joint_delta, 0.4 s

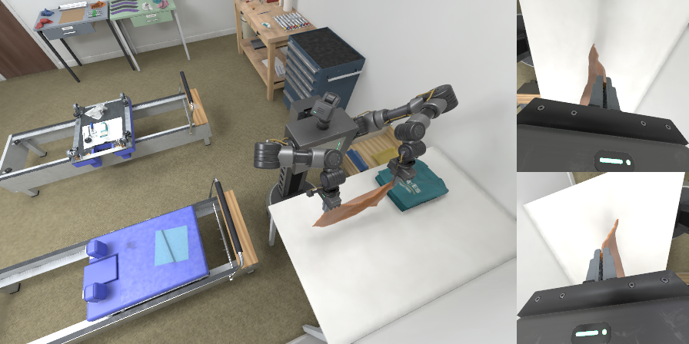R joints 148 28 -113 120 -71 35 90, 444 -196 1162, 21 0 -98, -98 1 -21, 3. L joints 148 26 -113 118 -69 35 89, 450 180 1161, 21 -1 -98, 98 -2 21, 3. Torso joints 673. Base. Camera 705 -607 2081, -51 18 -84, 36 93 -2

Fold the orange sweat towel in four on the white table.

R477512490528518490522501 L470504495521505489516501 B500500500
